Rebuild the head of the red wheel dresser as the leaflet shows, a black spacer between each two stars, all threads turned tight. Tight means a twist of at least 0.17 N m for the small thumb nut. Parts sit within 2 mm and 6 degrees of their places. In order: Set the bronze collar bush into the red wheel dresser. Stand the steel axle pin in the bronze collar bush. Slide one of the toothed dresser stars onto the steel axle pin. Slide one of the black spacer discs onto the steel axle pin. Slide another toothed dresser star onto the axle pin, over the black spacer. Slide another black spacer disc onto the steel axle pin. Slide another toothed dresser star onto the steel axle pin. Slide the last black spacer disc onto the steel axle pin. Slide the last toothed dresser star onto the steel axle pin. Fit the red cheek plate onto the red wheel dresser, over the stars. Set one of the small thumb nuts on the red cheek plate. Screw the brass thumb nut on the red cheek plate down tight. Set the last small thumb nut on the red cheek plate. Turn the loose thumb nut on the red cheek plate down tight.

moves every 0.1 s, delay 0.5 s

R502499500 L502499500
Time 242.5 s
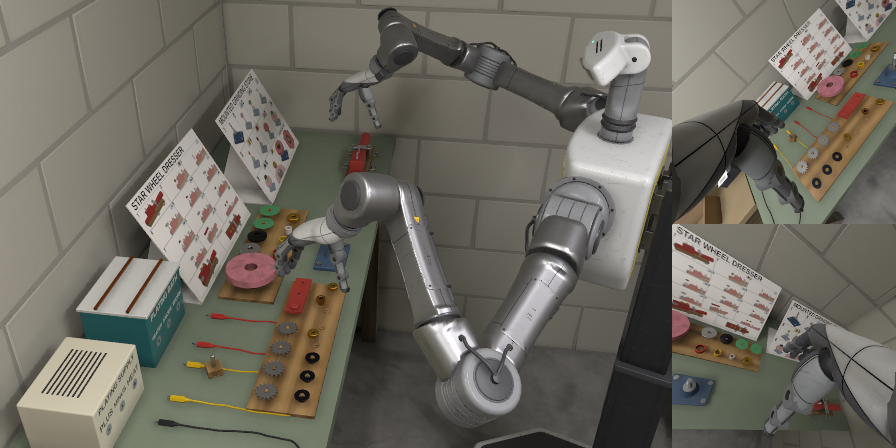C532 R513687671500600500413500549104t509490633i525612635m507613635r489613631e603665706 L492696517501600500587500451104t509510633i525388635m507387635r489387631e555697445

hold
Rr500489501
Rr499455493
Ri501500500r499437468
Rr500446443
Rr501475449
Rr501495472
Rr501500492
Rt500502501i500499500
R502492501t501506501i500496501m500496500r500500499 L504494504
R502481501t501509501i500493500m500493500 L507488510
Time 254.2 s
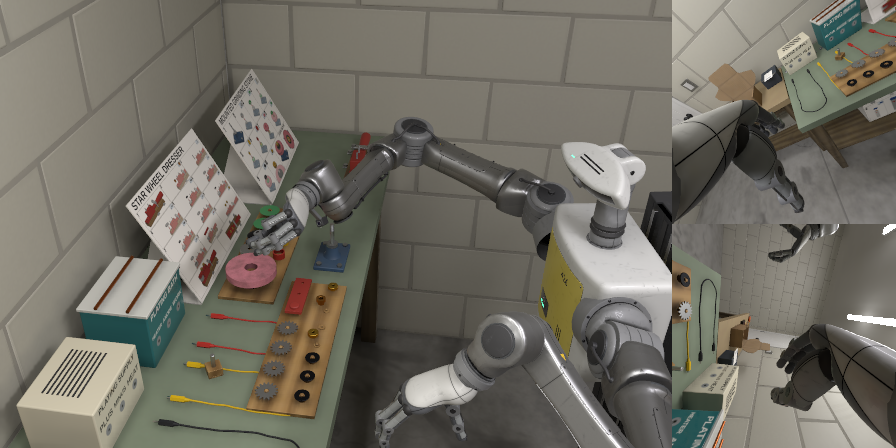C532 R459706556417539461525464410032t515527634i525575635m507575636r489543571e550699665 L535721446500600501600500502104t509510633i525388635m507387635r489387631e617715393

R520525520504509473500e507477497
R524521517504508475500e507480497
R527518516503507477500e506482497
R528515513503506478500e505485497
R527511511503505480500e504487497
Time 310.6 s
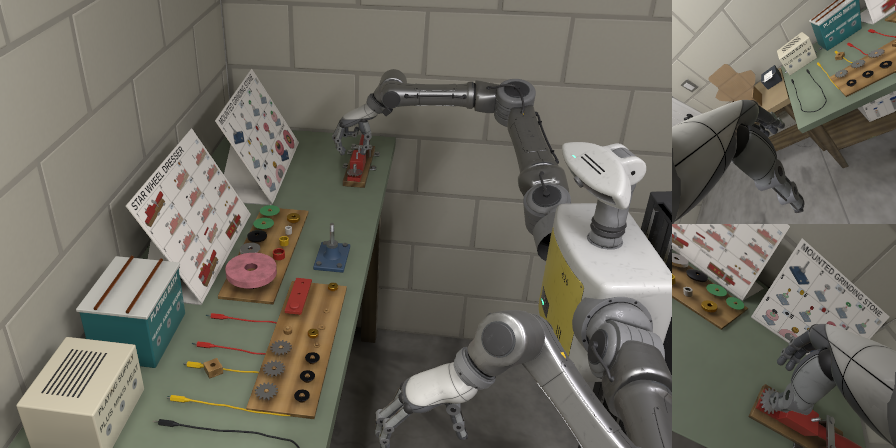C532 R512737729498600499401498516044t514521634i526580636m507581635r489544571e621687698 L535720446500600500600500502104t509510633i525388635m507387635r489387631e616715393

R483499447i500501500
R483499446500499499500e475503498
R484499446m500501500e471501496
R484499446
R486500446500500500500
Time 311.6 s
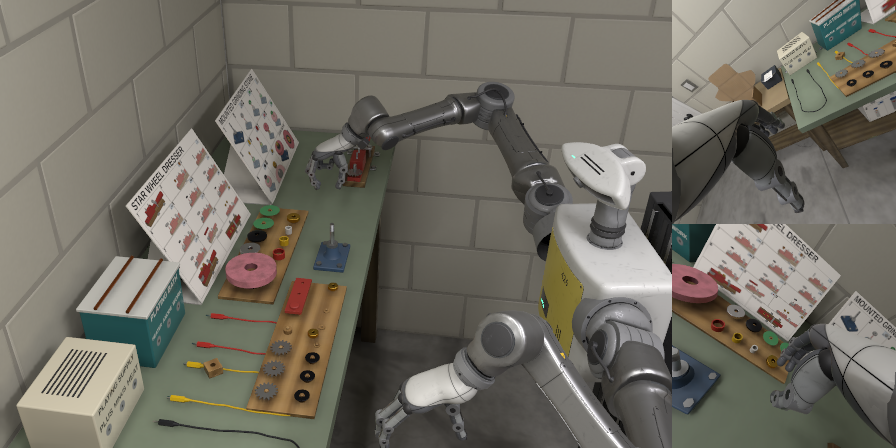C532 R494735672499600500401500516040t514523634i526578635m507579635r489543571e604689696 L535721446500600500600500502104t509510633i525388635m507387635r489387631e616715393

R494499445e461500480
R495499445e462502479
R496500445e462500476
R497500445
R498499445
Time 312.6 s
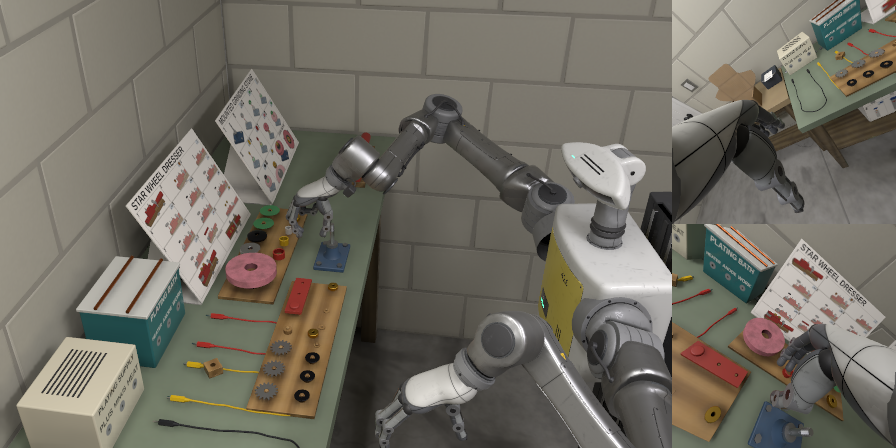C532 R485735612500600500401500516040t514523634i526578635m507579635r489543572e567690679 L535721446500600500600500502104t509510633i525388635m507387635r489387631e616715393

R503499445
R503499446
R502499446
R502502447
R503506448e484500452
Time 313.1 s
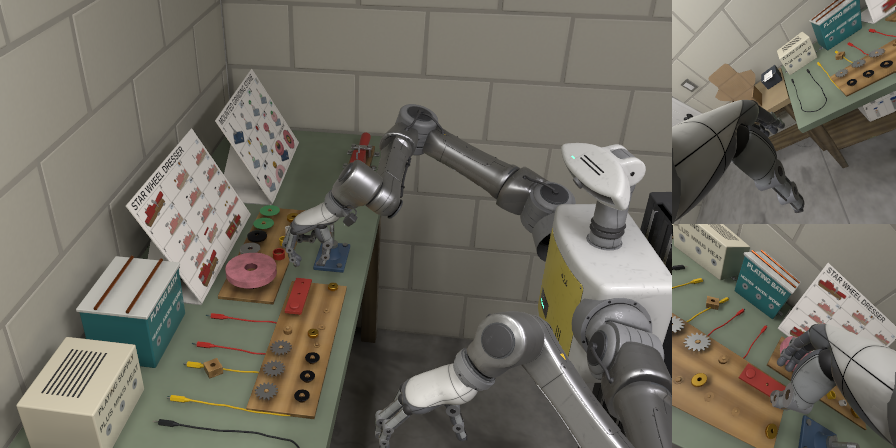C532 R485735582500600500401500516040t514523634i526578635m507579635r489543571e549689660 L535721446500600500600499502104t509510633i525388635m507387635r489387631e616715393

R503516456
R502529468
R502533482
R501529493
R502518499
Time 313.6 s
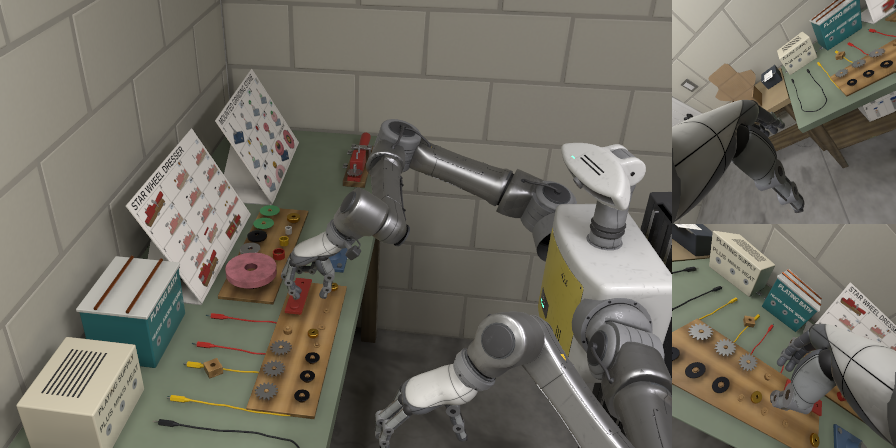C532 R486736552500600500401500516040t514523634i526578635m507579635r489543572e537689635 L535721446500600500600500502104t509510633i525388635m507387635r489387631e616715393

R502507501
hold
R501499501
hold
hold
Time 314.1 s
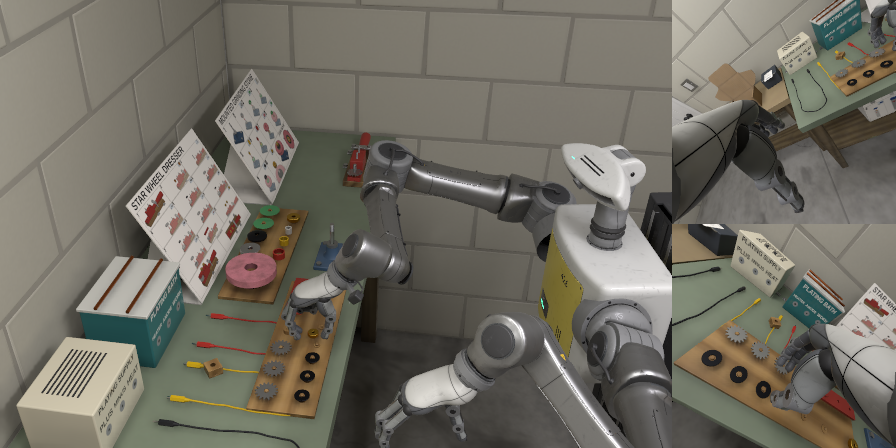C532 R487749537500600500401500516040t514523634i526578635m507579635r489543572e532695621 L535721446501600500600499502104t509510633i525388635m507387635r489387631e616715394

hold
R501499503
hold
hold
hold
R503508501500500501500
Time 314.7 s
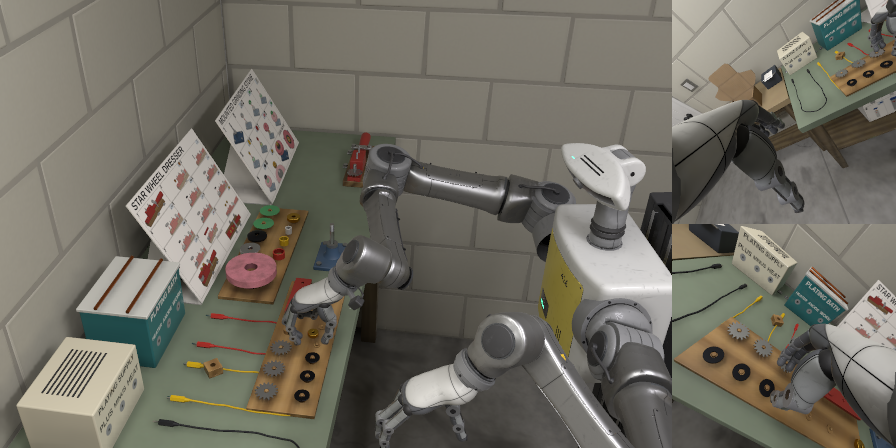C532 R487751536500600500401500516040t514523634i526578635m507579635r489543572e531697621 L535721446500600501600500502104t509510633i525388635m507387635r489387631e616715393

R504517501500500502500
R503522501500500502500
R502523501500500502500e498511499
R502520501e498510497
R502513501
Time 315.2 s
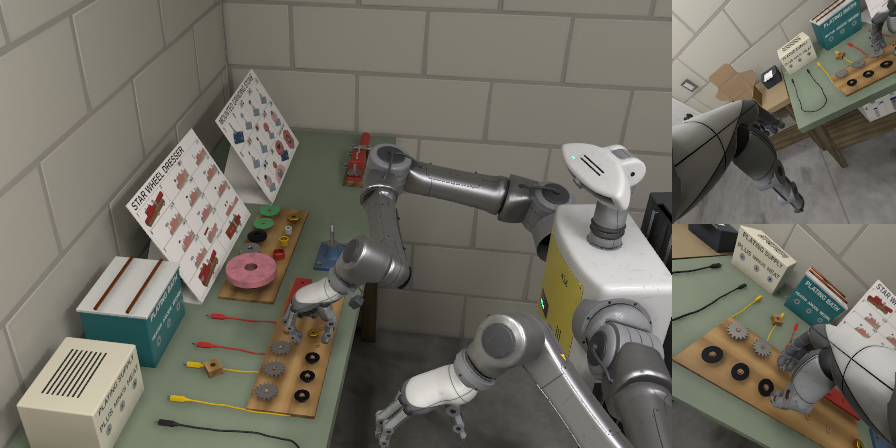C532 R487753537499600500401499516040t514523634i526578635m507579635r489543572e531698621 L535721446500600501600500502104t509510633i525388635m507387635r489387631e616715393

R501506501
hold
hold
hold
Rt500503500i500496500m500497500
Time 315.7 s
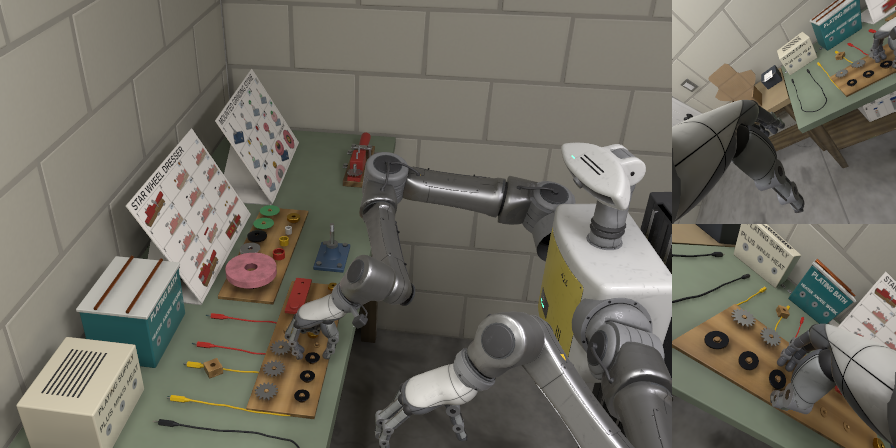C532 R488763537497600500401497516040t514523634i526578635m507579635r489543572e530702621 L535721446500600501600500502104t509510633i525388635m507387635r489387631e616715393

Rt501505500i500495500m500495500
Ri500495500
Rt501504500i500495500m500495500
Rt501503500i500495500m500495500
Rt501503500i500494500
Rt500499500i500500499m500495500
Rt500501500i500498499m500499500
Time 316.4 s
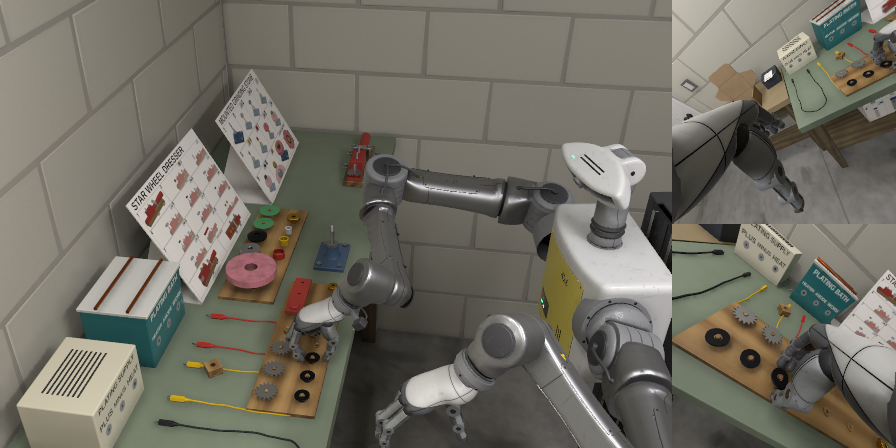C532 R488764537497600500401497516035t514525634i526575636m507577635r489543572e530704621 L535721446500600501600500502104t509510633i525388635m507387635r489387631e616715393

Rt500506499i499496499m500499499r500500499
Rt501509498i499495499m500498498r500500497
Rt501507498m500498499
Rr500500497
Rt500506499r500500497
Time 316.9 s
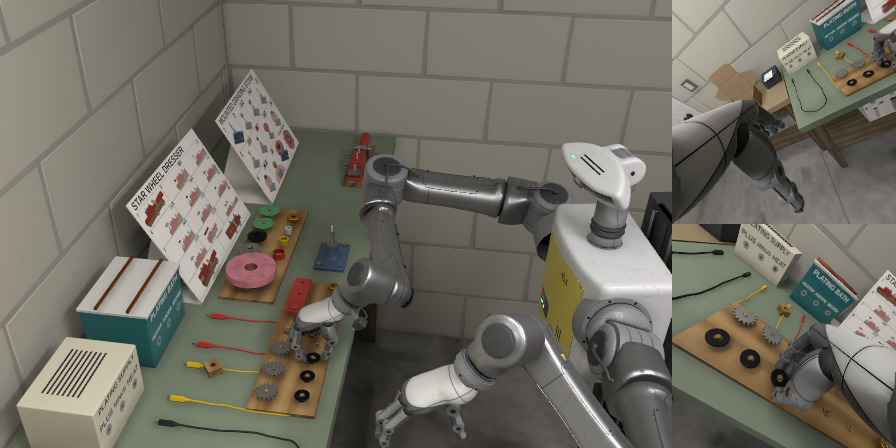C532 R488764537497600500401497516027t515527634i526571635m507570636r489543572e530704621 L535721446500600501600500502104t509510633i525388635m507387635r489387631e616715393

Rt500506499r500500497
Rt500507499r500500497
R501494502t500507499r500501497
R501485502i499495499m500497499
R502474506t500507498r500501498
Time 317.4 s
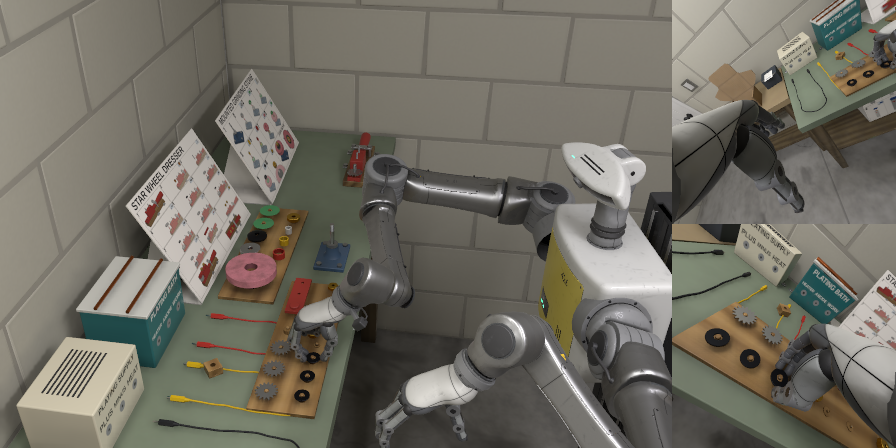C532 R488764537497600500401497516026t515529634i526570635m507570635r489543568e530704621 L535721446500600501600500502104t509510633i525388635m507387635r489387631e616715393

R503466513t500508498r500501498
R504460522t500508498e509475519
R504456528t500508498r500501499
R503460535t500509498i500494499r500501499
R501469544t500509498
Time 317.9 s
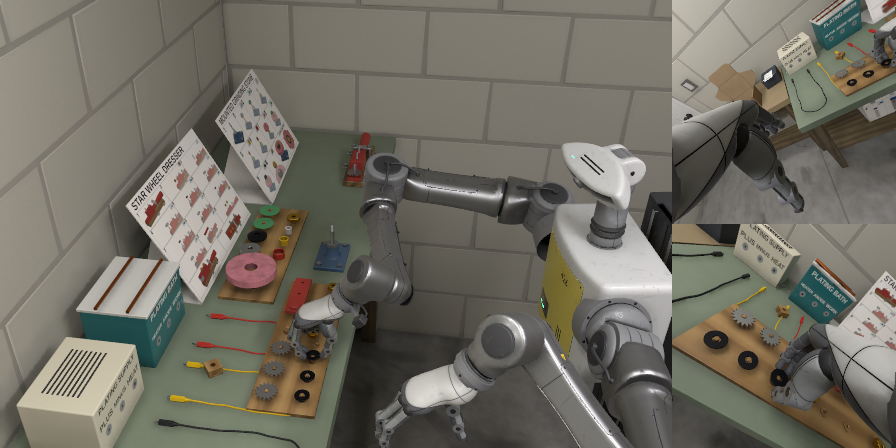C532 R488761537497600500401497516026t515528634i526570635m507570635r489544564e531702622 L535721446500600501600500502104t509510633i525388635m507387635r489387631e616715393

R499479550t500508498r500501499
R498488554501500499500t500508498e521495543
R498495555t500508498e523498542
R498498555500500499500t500508498e525500541
R498499555t500508498
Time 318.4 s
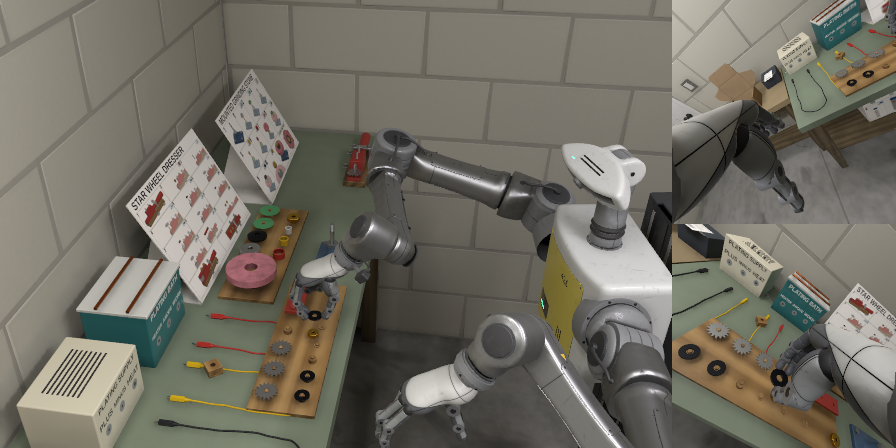C532 R489741549496600500401496516025t515529634i526570636m507570635r489546562e536691634 L535721446500600501600500502104t509510633i525388635m507387635r489387631e616715394

R498499555500500499500t500508498
R498500556t500508498
R498499556t500508498
R499499555500501499500t500508498
R501499555t500508498e531501526
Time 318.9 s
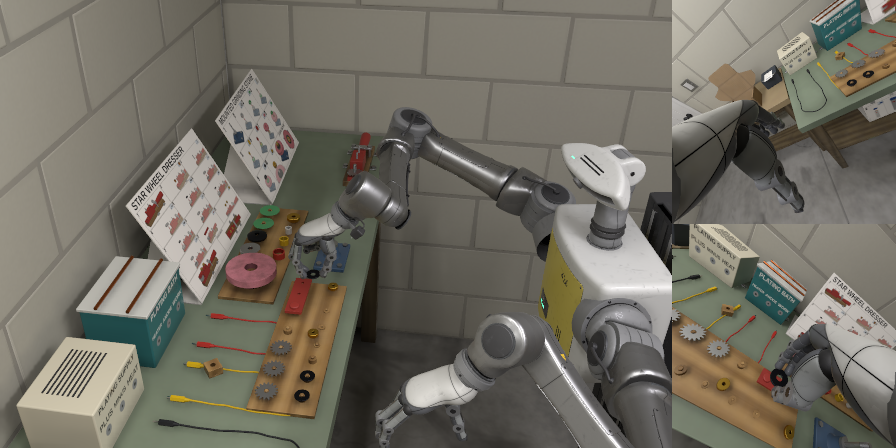C532 R487735577497600500401497516025t515529634i527570636m507570635r489547561e548688657 L535721446500600501600500502104t509510633i525388635m507387635r489387631e616715393

R502499555t500508498i498494498e534498525
R503499555t500508498
R504499554500500500500t500508498
R506499555t500509499
R507499555
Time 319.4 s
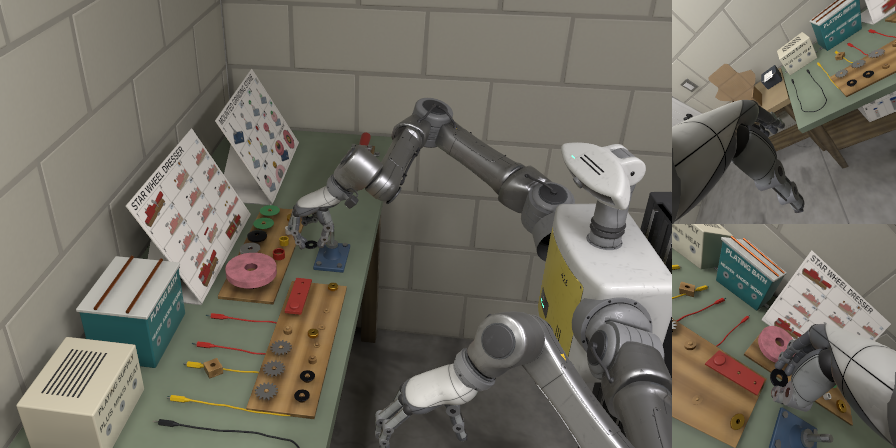C532 R485735607499600500401499516025t515529634i527570636m507570635r489547561e564691676 L535721446500600501600500502104t509510633i525388635m507387635r489387631e616715393

R509499554t500509499
R510499554500500500500t500509498
R511499554t500509498
R512499553t500509498
R513499553t500509498
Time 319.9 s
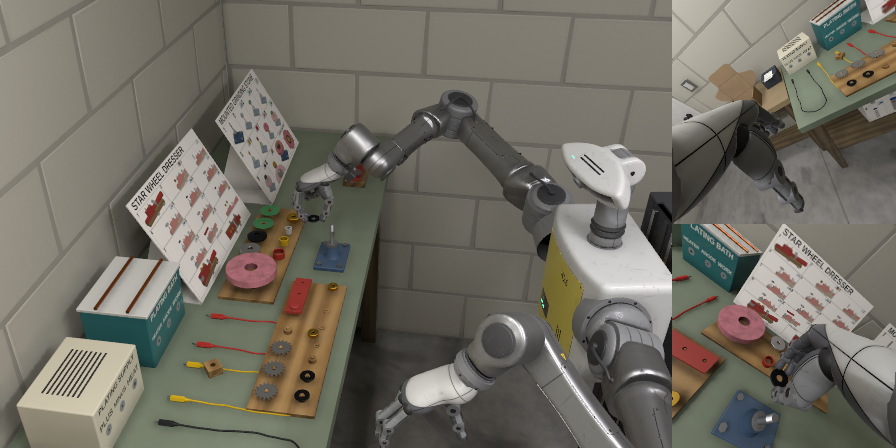C532 R486735636499600500401499516025t515529634i526570636m507569635r489547561e582690689 L535721446500600501600500502104t509510633i525388635m507387635r489387631e616715393

R515499553t500509498
R516499552500500501500t500509498
R516499552t500509498
R517499552t500509498
R518499551t500509498
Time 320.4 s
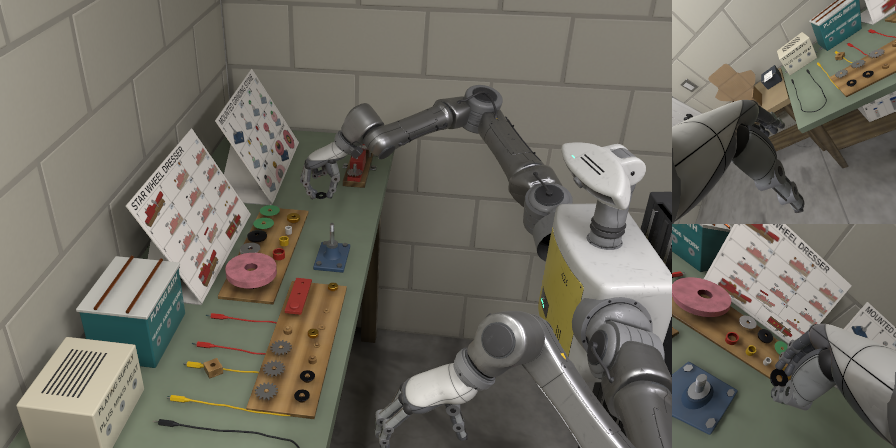C532 R491735665500600500401500516025t515529634i526570636m507569635r489547561e599690695 L535720446500600501600500502104t509510633i525388635m507387635r489387631e616715393

R518499551t500509498
R518499552500501501500t500509498
R518499552t500509498
R518499552t500509498
R518499551t500509498
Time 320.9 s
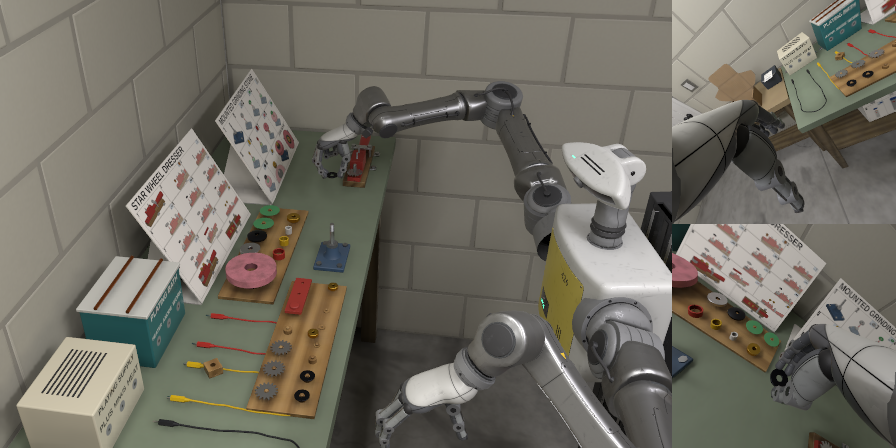C532 R499735694499600499401499516025t515529634i526570636m507569635r489547561e613688698 L535720446500600500600500502104t509510633i525388635m507387635r489387631e616715393

R516504547t500509498
R515513541500500500500t500509498
R511519529t500509498
R506520515t500509498
R502515504t500509498
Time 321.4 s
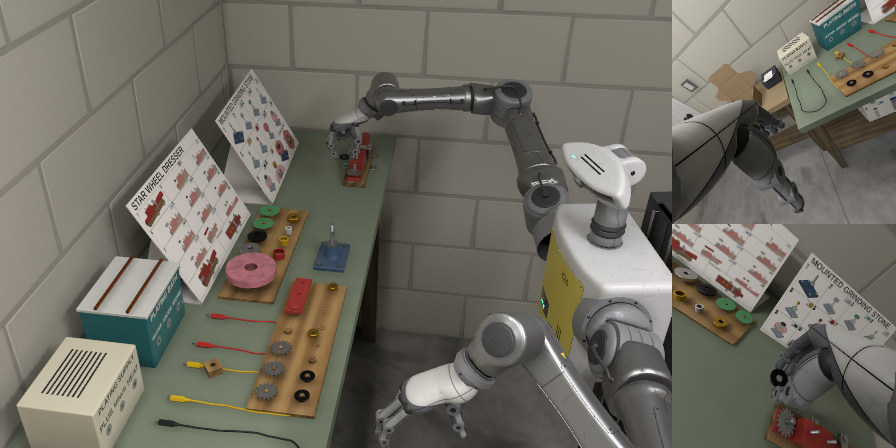C532 R507735722498600499401498516025t515529634i526570636m507569635r489547561e619687698 L535720446500600500600500502104t509510633i525388635m507387635r489387631e616715393

R501507499t500509498m500498500
Rt500509498
Rt500509498
Rt500509498
Rt500509498
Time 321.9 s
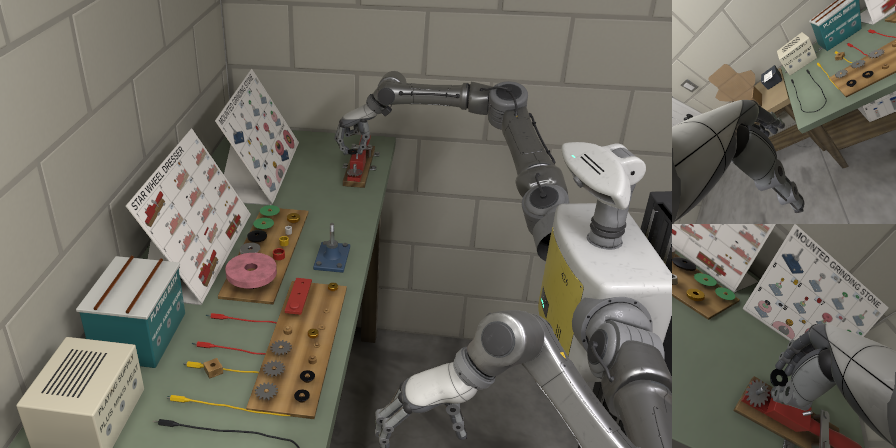C532 R513743741498600498401498516025t515529634i526570636m507569635r489547561e617689698 L535720446500600500600500502104t509510633i525388635m507387635r489387631e616715393

R501498499t499509498
R501498497t499509498i500495499
Rt499509498
Rt499509498
Rt499509498
Rt499509498
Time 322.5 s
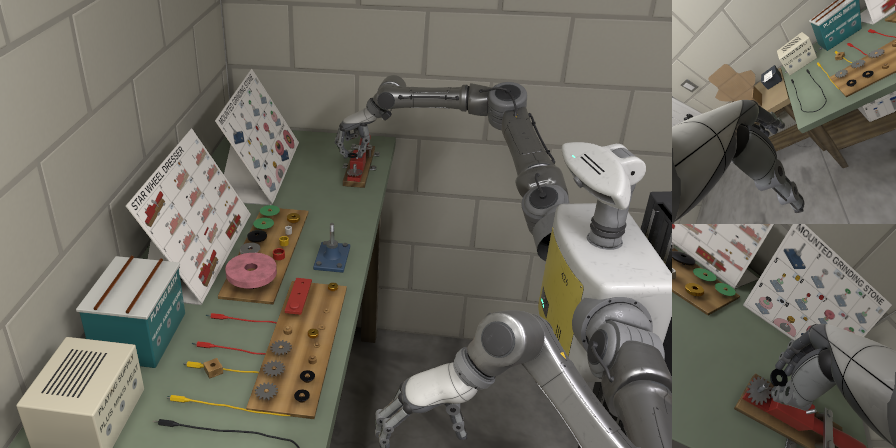C532 R513745741498600499401498516025t515529634i526570636m507570635r489547561e617689698 L535720446500600500600500502104t509510633i525388635m507387635r489387631e616715393

R501499499t499509498
R503504497t499508498
R507511494t499508498
R507513495t499508498
R504511498t499508498i499494499
R501508499t499508498
R500505499t499508498m500497499
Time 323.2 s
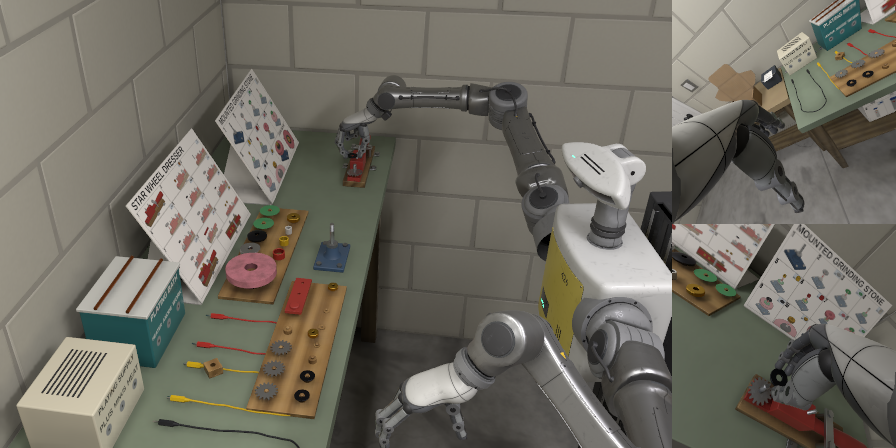C532 R513745740498600498401498516025t515529634i527571636m507570635r489547561e617689698 L535720446500600500600500502104t509510633i525388635m507387635r489387631e616715393

R501502499t499508498
Rt499508498
Rt500509498
Rt500509498
Rt500509498
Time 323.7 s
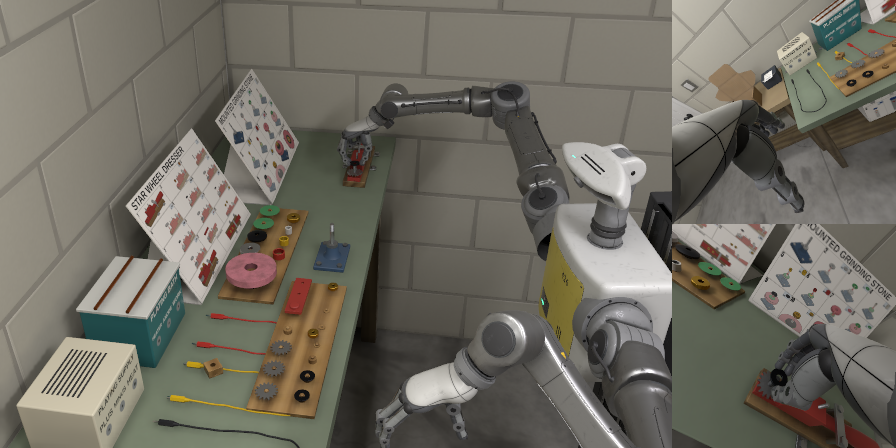C532 R515751739498600499401498516025t515529634i527570636m507570635r489547561e619689699 L535720446500600500600500502104t509510633i525388635m507387635r489387631e616715393

R501502499t500508498
R501506499t500508498
R501508499t500508498
R501507499t500509498
R501504499t500509498
Rt500508498
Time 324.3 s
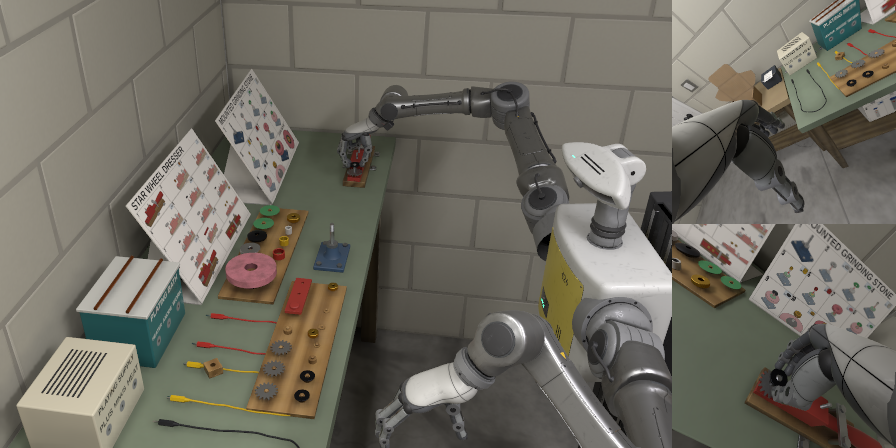C532 R515752739498600499401498516025t515529634i527570636m507570635r489547561e619689699 L535720446500600500600500502104t509510633i525388635m507387635r489387631e616715393

Rt500508498
Rt500508498
Rt500507498i499495498m500498499
Rt500503499i499498499m500499499
Rt500500501i500501500m500501500
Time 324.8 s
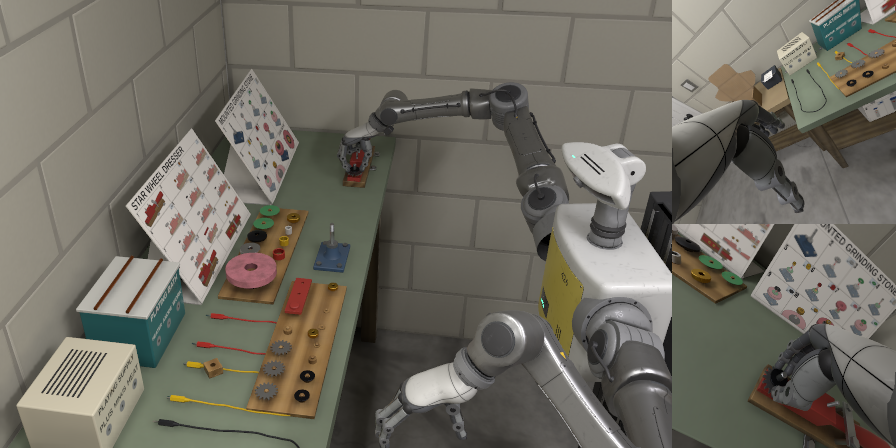C532 R515756739498600498401498516025t515529634i527570636m507570635r489547561e618690699 L535720446500600500600500502104t509510633i525388635m507387635r489387631e616715393

Rt500499500
Ri500501500m500501500
Rt500499499i500501500m500501500
Rt500498500i500503500m500503500
Rt499495500i500506500m500507500r500499502
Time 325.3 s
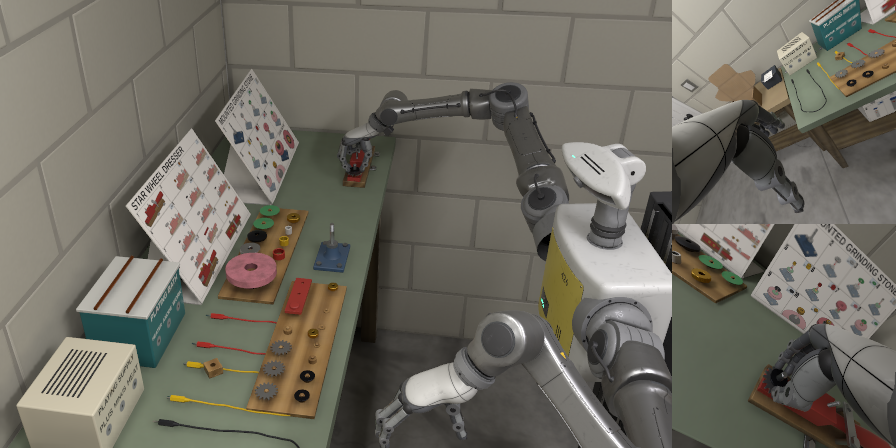C532 R515756739498600498401498516025t515528634i526570636m507570635r489547561e618690699 L535720446500600500600500502104t509510633i525388635m507387635r489387631e616715393

Rt499496500i500506500r500498505
Rt500498500i499504499r500499506
Rr500499506
Rt500501500i499500500r500499505
Rr500498504
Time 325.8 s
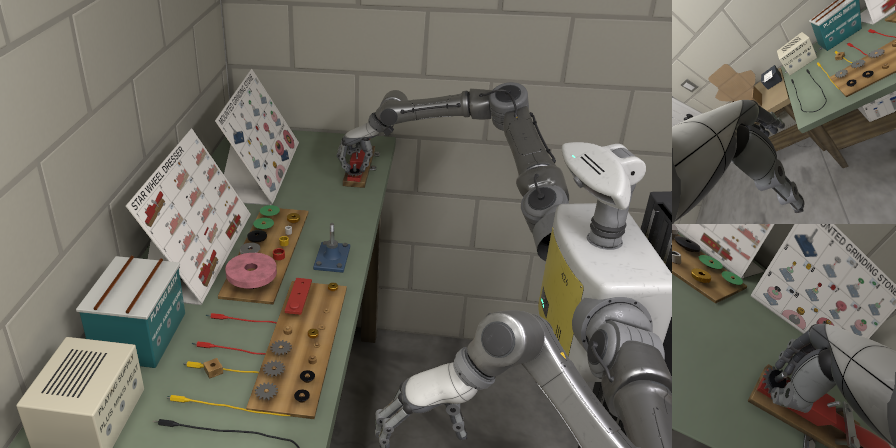C532 R515756739498600499401498516030t515527634i527573636m507572635r489547561e618690699 L535720446500600500600500502104t509510633i525388635m507387635r489387631e616715393

hold
hold
R501487500r500500501
R501474499t500498500i500502500m500502500
R500462495t499495500i500505500m500505500
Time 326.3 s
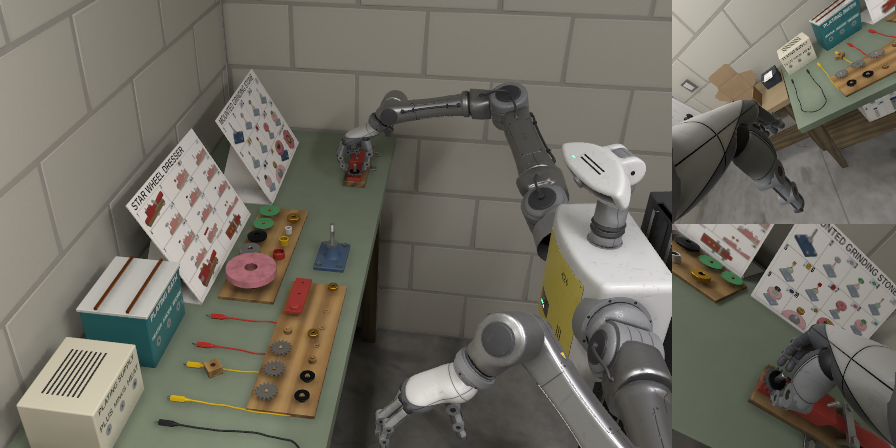C532 R515756739498600499401498516039t514523634i526578635m507578635r489545568e618690699 L535720446500600500600500502104t509510633i525388635m507387635r489387631e616715393

R498458489t499491500i500508500m500508500
R492464474t499493500
R485476459
R480486451
R478494448
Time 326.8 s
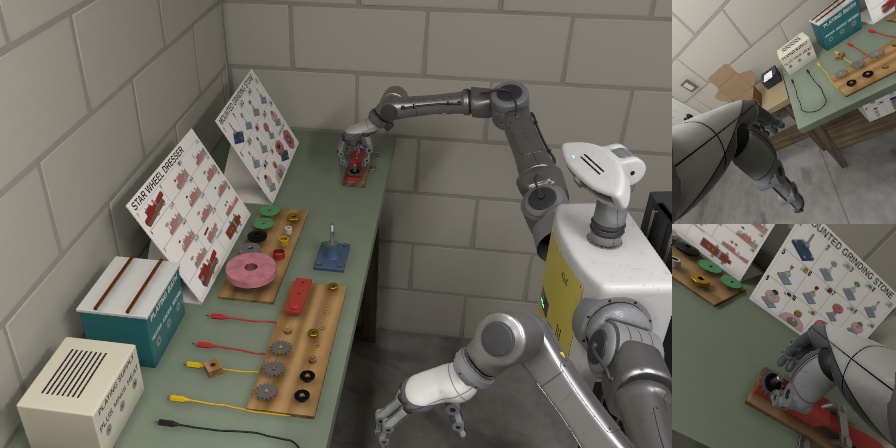C532 R515751739498600499401498516039t514524634i525578636m507578635r489543571e619689699 L535720446500600500600500502104t509510633i525388635m507387635r489387631e616715393

R477498447500499500500
R477499447
R478499448500500499500
R478499448
R478499448
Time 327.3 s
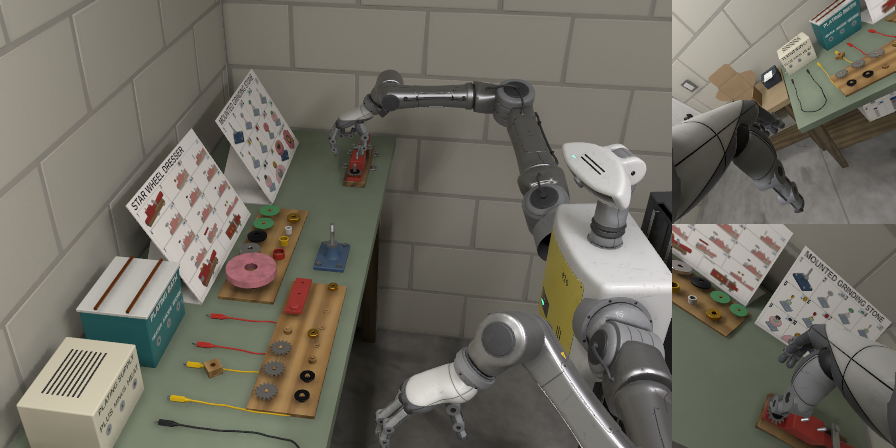C532 R509736723498600499401498517055t513515634i525586636m507586635r489543571e620687698 L535720446500600500600500502104t509510633i525388635m507387635r489387631e616715393

R478499448e471504496
R480499447
R481498446500499500500
R482500447
R482500447
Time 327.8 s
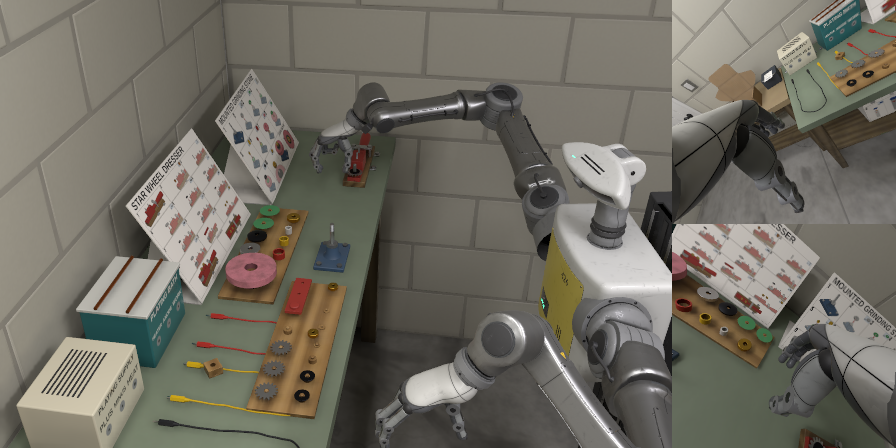C532 R497735695499600499401499516055t513515634i525586636m507586635r489543571e611690698 L535720446500600500600500502104t509510633i525388635m507387635r489387631e616715393

R484499446500500500500
R486499445
R487499444e462503482
R488499445500500500500
R489499445
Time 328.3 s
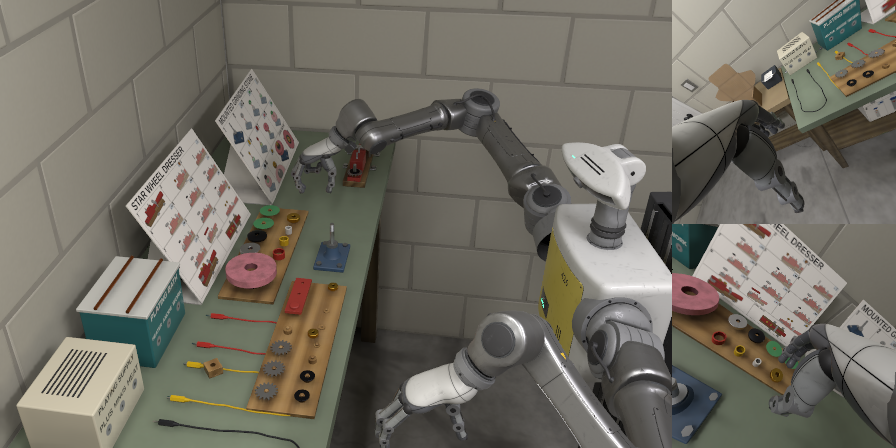C532 R486735666499600500401499516055t513515634i525586636m507586635r489543571e595693695 L535720446500600500600500502104t509510633i525388635m507387635r489387631e616715393

R490499444
R492499444
R493499444e464499469
R494499445
R496499445
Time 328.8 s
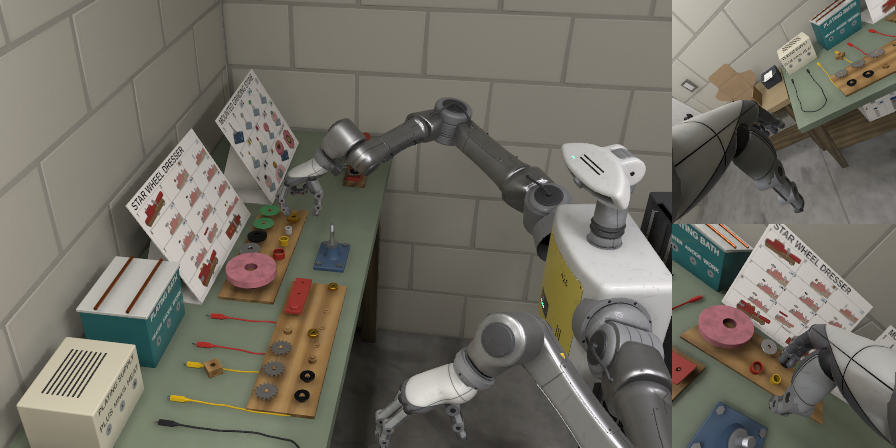C532 R478735637500600500401500516055t513515634i525586636m507586635r489543571e575695686 L535721446500600500600500502104t509510633i525388635m507387635r489387631e616715393

R497500444
R497499444
R497499445e473498460
R498499445
R498499444
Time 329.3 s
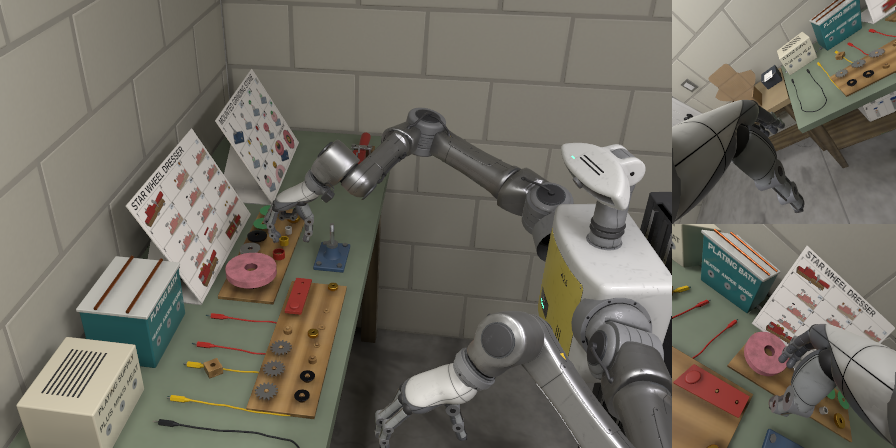C532 R473735606500600500401500516055t513515634i525586636m507586635r489543571e556696671 L535721446500600500600500502104t509510633i525388635m507387635r489387631e616715393

R498500445
R498504446e482500453
R498510450
R499522461
R500532474
